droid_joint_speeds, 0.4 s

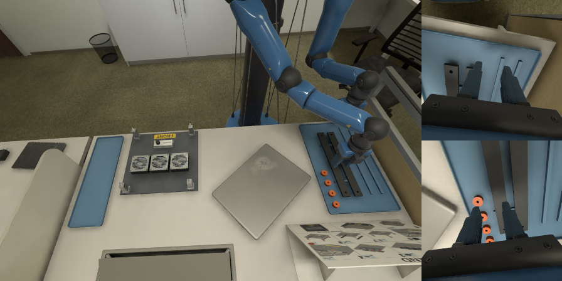R joints -30 43 53 0 -96 41, 595 78 841, 0 -1 -100, 20 98 -1, 36. L joints 0 -6 121 0 -113 -12, 387 220 823, 3 0 -100, 20 98 0, 34. Torso joints 647. Base. Camera 866 -471 1598, -56 8 -83, 22 97 -6

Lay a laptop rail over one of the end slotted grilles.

[-0.02, 0.01, -0.01, -0.01, 0.00, 0.02, 0.62, 0.03, -0.01, 0.01, 0.01, 0.01, -0.03, 0.64, 0.000, -0.003, 0.010, 0.019]
